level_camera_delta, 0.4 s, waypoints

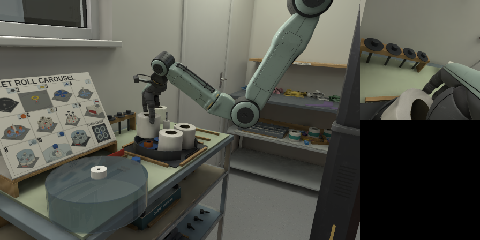R -117 310 1128, 0 100 0, -34 0 94, 61, tips 19 2 149, 20 110 151, 8 54 76, -14 51 67. Base. Camera 1342, 1 27 96, 100 -5 0

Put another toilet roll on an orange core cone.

R501525493499501500485t500506501i500495501m500499501r500499501 B500500500
